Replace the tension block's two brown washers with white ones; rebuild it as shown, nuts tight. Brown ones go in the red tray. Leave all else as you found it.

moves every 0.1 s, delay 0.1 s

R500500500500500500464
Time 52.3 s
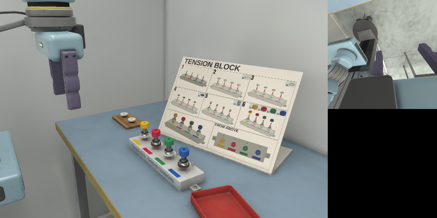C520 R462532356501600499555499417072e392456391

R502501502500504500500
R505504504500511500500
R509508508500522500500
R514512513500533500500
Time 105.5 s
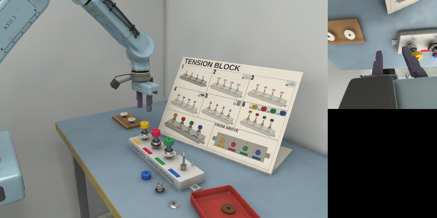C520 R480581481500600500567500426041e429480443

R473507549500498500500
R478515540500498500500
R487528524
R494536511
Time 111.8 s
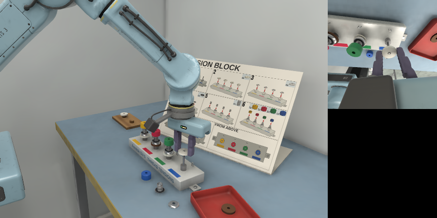C520 R513587411500600500578500438029e448488405

R500507500
R500514500
R500518500
R500517500
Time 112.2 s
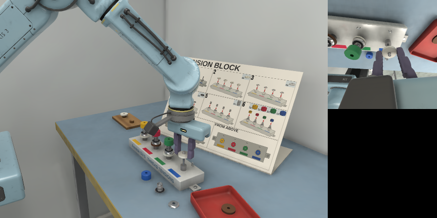C520 R513590411500600500578500438029e449489405

R500514500
R500508500500500500510
R500504500
hold
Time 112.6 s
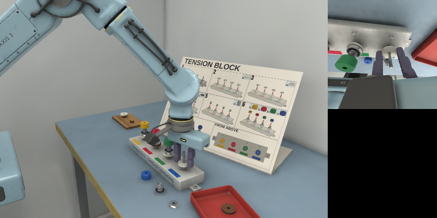C520 R513595411500600500578500438032e451492405

hold
hold
hold
R499494501
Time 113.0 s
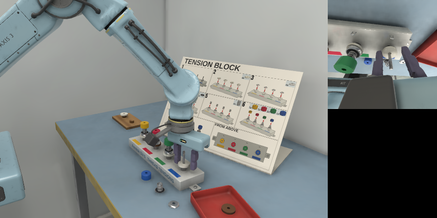C520 R513596411500600500578500438039e452492405

R496488500
R490489492
R486495482500501500500
R486499471500505500500
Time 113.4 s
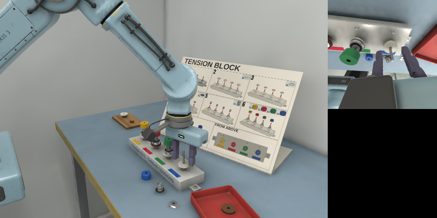C520 R511592410500600500578500438039e449489404

R488502464500510500496
R493505459500517500500
R498508459500520500500
R500515470500516500500
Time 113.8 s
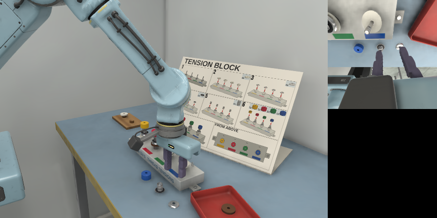C520 R506593395500600500568500427035e447487397

R500520484500509500500
R501519495
R500513498
R500506499
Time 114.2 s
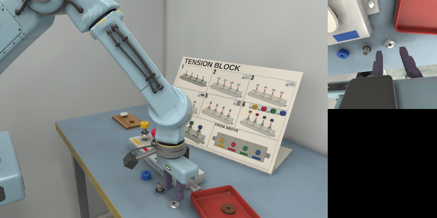C520 R507600387500600500556500417035e450491393

hold
hold
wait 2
R500505501
R500509501
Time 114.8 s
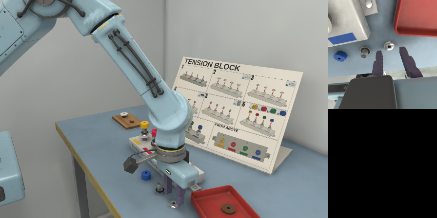C520 R507602387500600500556500417035e451492393

R501511499
R501509498500501500500
R502506497
R502503497
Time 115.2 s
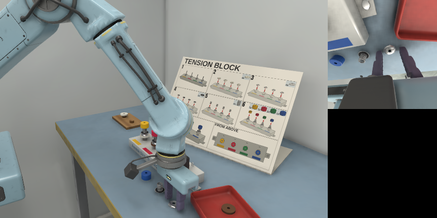C520 R507606386500600500555500417035e453495393

hold
hold
R500500500500500500465
hold
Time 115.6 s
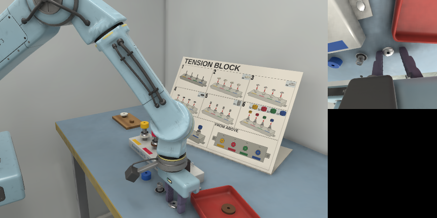C520 R507607386500600500555500416035e453495392

hold
hold
hold
hold
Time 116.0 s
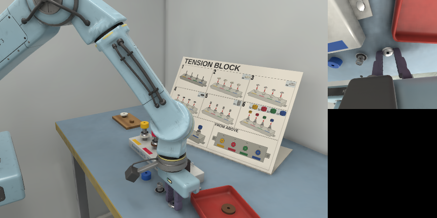C520 R507607386500600500555500416024e453496392

hold
hold
R500493500500499500500
R500483500
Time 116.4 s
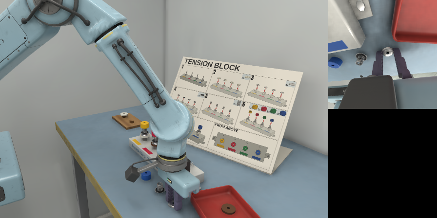C520 R507606386500600500555500417023e453496392

R501469500500498500500
R501460502500496500500
R502455508500493500500
R504458517500491501500
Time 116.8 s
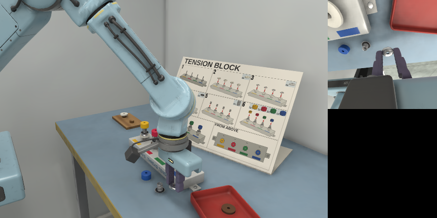C520 R508592386501600500559500419023e448489393

R508469530500489501500
R511482539500488500500
R511492543500488500500
R510498540500489500500
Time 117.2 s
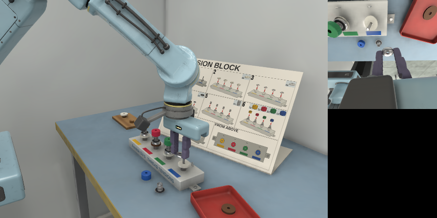C520 R511580400500600500572500430023e444483398

R507504528500492500500
R504508516500496500500
R502509506
R501509502
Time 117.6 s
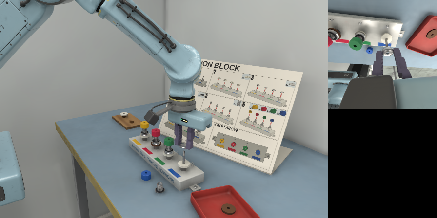C520 R513582411500600500578500438023e446486404

R500506500
hold
hold
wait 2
R500502500
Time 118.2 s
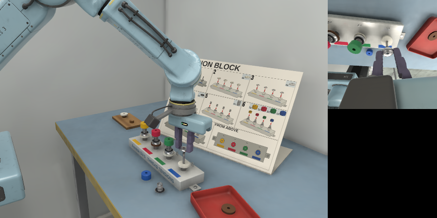C520 R514584411500600500578500437023e447487404

R500504500
R500506500
R500505500
R500503500
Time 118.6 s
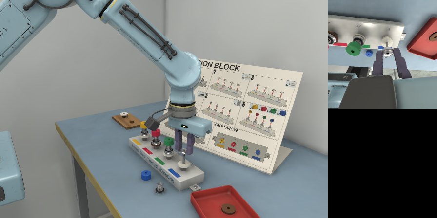C520 R514586411500600500578500437023e448488404

hold
hold
R500506500
R500512500
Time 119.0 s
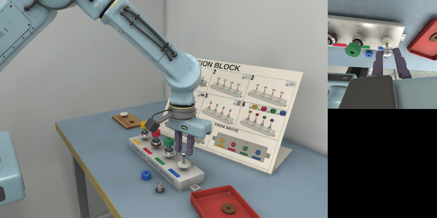C520 R514587411500600500578500437023e448488404

R500516500
R500515500
R500511500
R500507500500499500510
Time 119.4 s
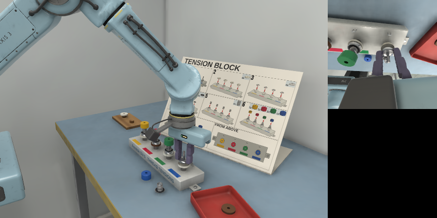C520 R514593411500600500578500437023e451491404

hold
hold
hold
hold
hold
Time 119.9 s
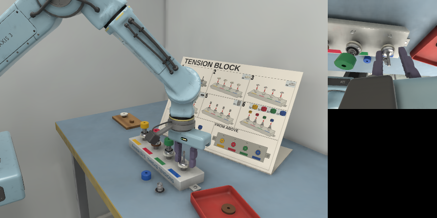C520 R514594411500600500579500438033e451492404

R498495500
R495491499
R487491490
R480496480500503500500
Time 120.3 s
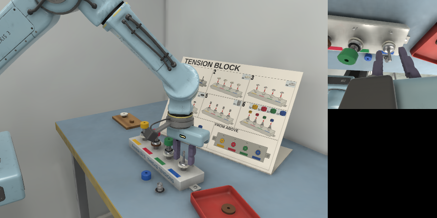C520 R512592410500600500579500438033e450490404

R474501476500512500500
R473506480500520500500
R478513486500520500500
R485518491500516500500
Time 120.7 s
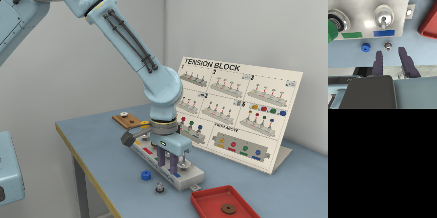C520 R501593401500600500564500423033e445484401

R492518496500509500500
R497513499
R500507500
R500502500
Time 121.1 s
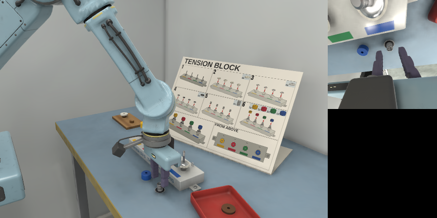C520 R498600399500600500555500417033e446486400

hold
hold
hold
R500506500
R500511500
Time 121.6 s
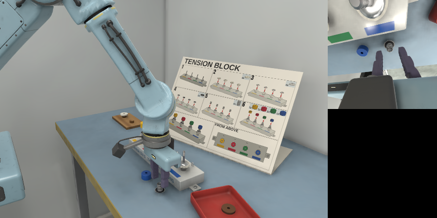C520 R498600399500600500555500417033e446486400

R500514500
R500513499
R501509498
R502505497
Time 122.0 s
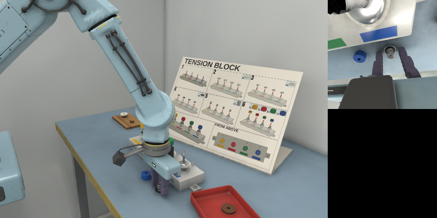C520 R498606399500600500555500417033e449489400

R502502498
hold
hold
R500499500500500500492
hold
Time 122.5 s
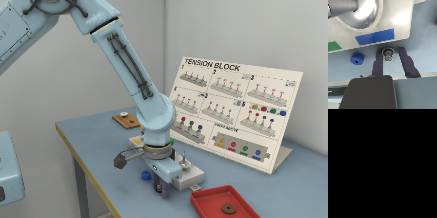C520 R499607398500600500555500417033e450491400

R500500500
hold
R500500500500500500475
hold
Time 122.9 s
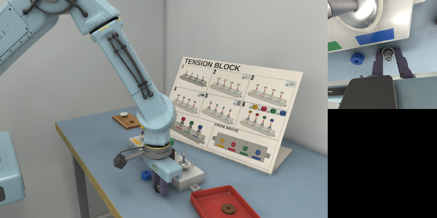C520 R499607398500600500555500417025e450491400

hold
hold
hold
hold
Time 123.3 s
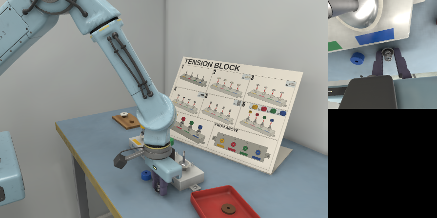C520 R499607398500600500555500417023e450491400

R500491500
R500480500500499500500
R500464500500497500500
R501454501500495500500
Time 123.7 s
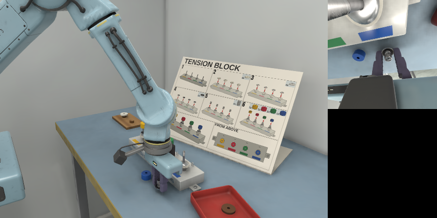C520 R499602398500600500556500417023e448488400

R506451505500493500500
R514459511500490501500
R526474521500486501500
R533489527500484500500
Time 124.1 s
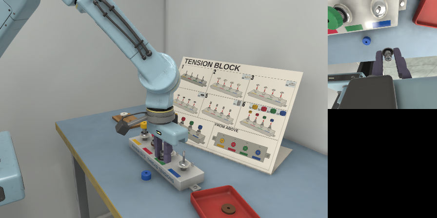C520 R502583401500600500564500423023e440479401

R528501524500487500500
R519506515500492500500
R509509507500496500500
R503510502
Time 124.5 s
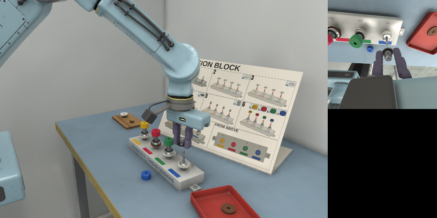C520 R513581410500600500577500437023e446485404

R500507501
hold
hold
hold
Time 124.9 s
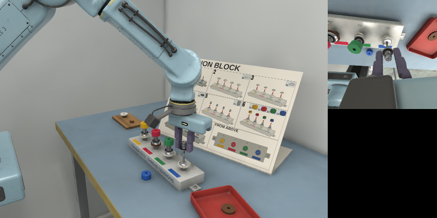C520 R514584411500600500578500438023e447487404

hold
R500502499
R500504499
R500506500
R500505500
hold
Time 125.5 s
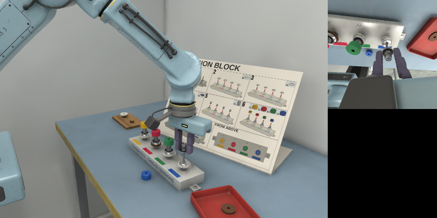C520 R514586411500600500578500438023e448488404

hold
R500500500
hold
R500501500
R500506500
R500511500
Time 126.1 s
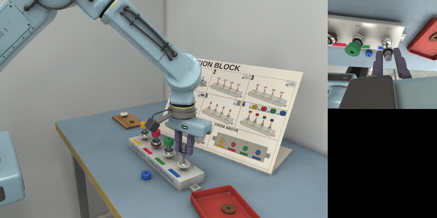C520 R514586411500600500578500438023e448488404

R500513500
R500512500
R500509500
R500506500500500500510
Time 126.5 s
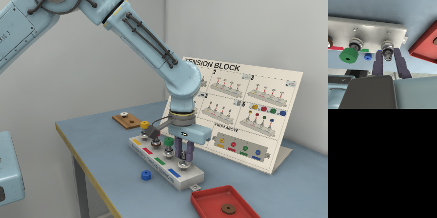C520 R514591411500600500578500438023e450490404

R500503500
hold
hold
hold
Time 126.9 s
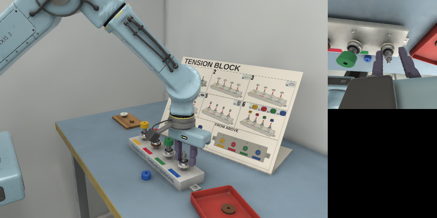C520 R514593411500600500578500438033e451491404

hold
R498495500
R495490499
R488490491
R481495484
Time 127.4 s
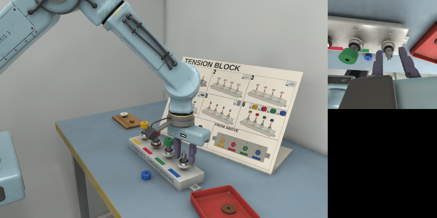C520 R513591411500600500578500438033e449489404

R475500488501504500500
R471502500500510500503
R464504512500516500500
R461507520500519500500
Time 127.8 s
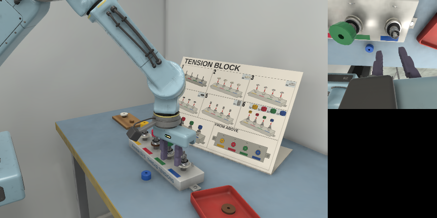C520 R502590406500600500574500432034e444483402

R469512518499516500500
R481517512499510500500
R491517506500505500500
R497513501
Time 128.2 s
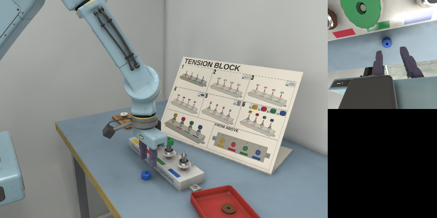C520 R489595413500600500557499418036e440480409

R500507500
hold
hold
hold
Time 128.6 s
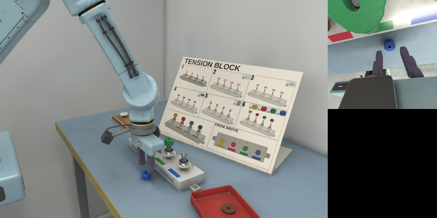C520 R489599414500600500555500417036e442482409

hold
R500506500
R500512500
R500515500
R500514499
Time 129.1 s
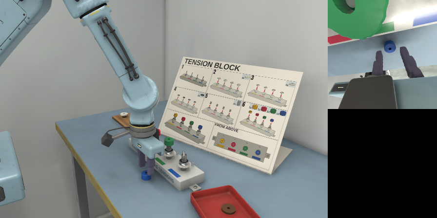C520 R489602414500600500555500417036e443483410

R501510498
R502506497
hold
hold
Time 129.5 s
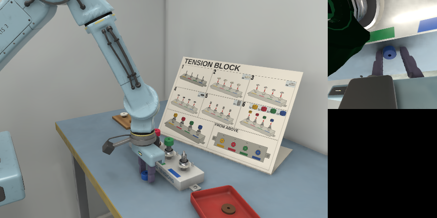C520 R489606413500600500555500417036e446486409

R500500500500500500464
hold
hold
hold
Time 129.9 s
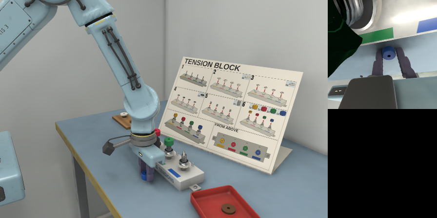C520 R489606413500600500555500417026e446486409

hold
hold
hold
hold
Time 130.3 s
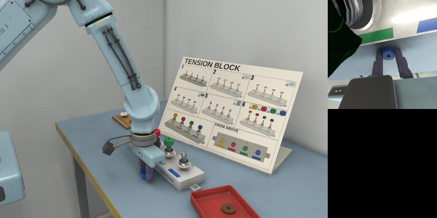C520 R489606413500600500555500417025e446486409

R500491500500498500500
R500481500500494500500
R500468500500484500500
R501458500500474500500
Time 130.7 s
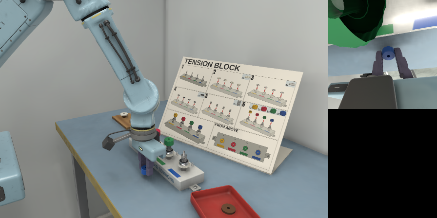C520 R489601413500600500561500421025e444484409

R504453499501465500500
R508457498501459501500
R516473495500455501500
R524487493500451500500
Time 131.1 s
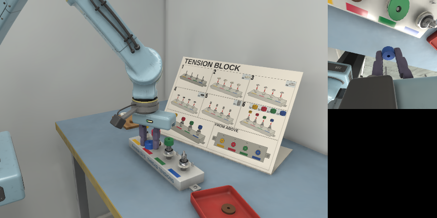C520 R492582412500600500594500465025e434475402

R528497492501450500500
R528500492501449500500
R528500492501449500500
R528500492501449500500e517524467
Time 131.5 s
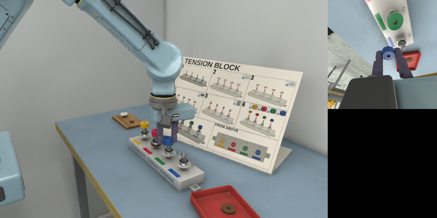C520 R503580409500600500592500539025e439480393

R526502493501455499500e517527464
R521503493501465499500e513522476
R513506497500476500500e510515490
R506509499500488500500
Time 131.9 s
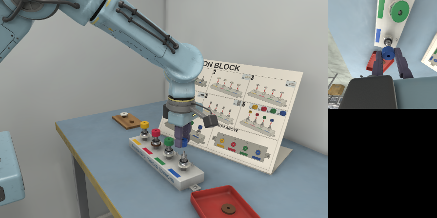C520 R514581406500600500554500584025e446490381

R502509500
hold
hold
hold
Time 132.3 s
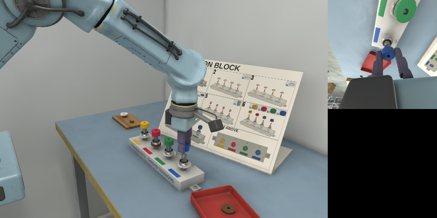C520 R514584406500600500548500588025e448493380

R500500500
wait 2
R500503500
R500506500
R500507500
R500505500
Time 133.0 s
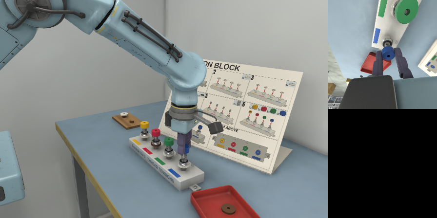C520 R514585406500600500548500588025e449494380

R500503500
hold
hold
R499501501500512500500
R498501502500526500500
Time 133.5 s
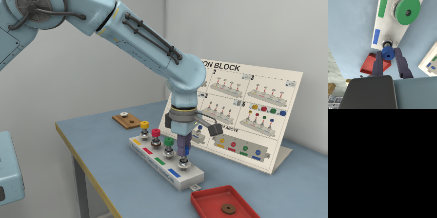C520 R514586406500600500548500588025e449494380

R497501503499539500500
R497501504499548500500
R497501505500552500500
R498501506499552501500
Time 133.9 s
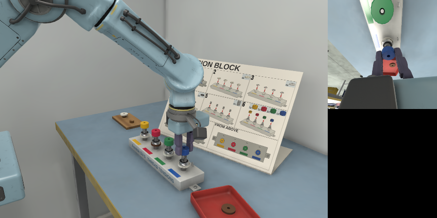C520 R513586407500600500587500550025e448491385

R499501506499553501500
R501501506499555501500
R502501506499556501500
R503501505499557501500e502500519
